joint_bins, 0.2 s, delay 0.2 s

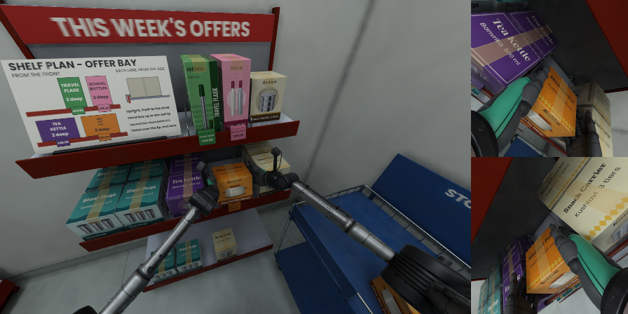R joints 37 29 -48 81 62 -30 84, 591 -12 955, 14 96 -26, 84 -25 -48, 30, tips 55 104 74, 27 143 97, 5 153 102, -17 145 97, -40 123 85. L joints 14 13 -33 99 -9 -50 135, 570 32 952, 64 -71 -30, -55 -69 47, 29, tips 56 -104 74, 26 -142 99, 4 -154 102, -17 -145 97, -39 -123 85. Torso joints 357. Base. Head 0 36. Camera 101 1 1428, 79 0 -61, 0 -100 0

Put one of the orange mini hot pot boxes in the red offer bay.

138 123 127 119 133 110 132 78 128 128 128 128 128 128 128 128 128 128 128 128 128 128 128 136 129 130 126 146 116 127 75 128 128 128 128 128 128 128 128 128 128 128 128 128 128 128 127 128 128 128 128 128
